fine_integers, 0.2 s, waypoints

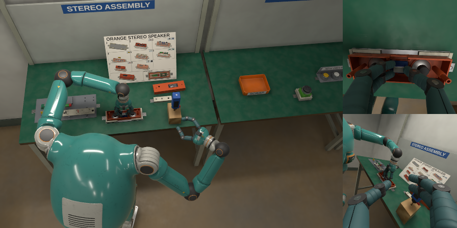R 291 -374 245, 48 87 -7, 80 -41 43, 35, tips 0 -26 145, 12 25 146, -12 25 146. L 426 -35 33, -1 4 -100, 26 -97 -4, 15, tips 0 15 146, 12 -17 146, -12 -18 147. Base. Camera -468 -360 1591, 51 3 -86, 14 -99 5
29090,-37371,24465,-14819,-13955,-18094,3457,0,-2646,14533,1151,2521,14641,-1151,2521,14641,42560,-3514,3251,-30722,-4029,108,1549,0,1517,14573,1152,-1693,14631,-1151,-1791,14656,0,0,0

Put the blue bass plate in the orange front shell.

29087,-37368,24466,-14818,-13957,-18094,3419,0,-2526,14536,1152,2558,14650,-1151,2558,14650,42565,-3514,3052,-30721,-4095,98,64,0,1412,14572,1151,-1594,14632,-1152,-1692,14657,-2,21,-5
